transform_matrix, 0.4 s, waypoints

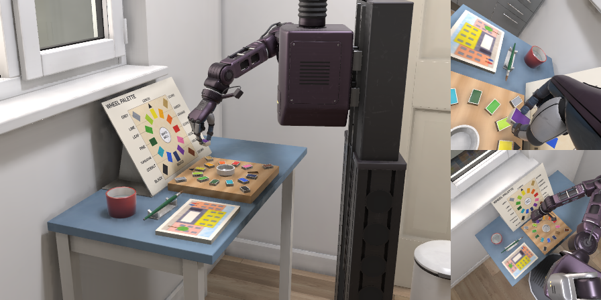R 336 -240 140, -6 -7 -100, 67 73 -9, 8, tips 13 25 104, 13 53 105, 6 38 52, -9 35 47, -18 35 43. Base. Camera 131 1308 623, 9 -95 -31, -100 -9 -1
matrix: -0.738 0.672 -0.062 0.336 0.675 0.735 -0.066 -0.240 0.001 -0.091 -0.996 0.140; gripper: 0.008; thumb: 0.013 0.025 0.104; index: 0.013 0.053 0.105; middle: 0.006 0.038 0.052; ring: -0.009 0.035 0.047; little: -0.018 0.035 0.043
base: 0.000 0.000 0.000

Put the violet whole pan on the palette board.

matrix: -0.976 0.218 -0.009 0.229 0.218 0.975 -0.044 -0.273 -0.001 -0.045 -0.999 0.092; gripper: 0.000; thumb: 0.014 0.035 0.101; index: 0.015 0.043 0.102
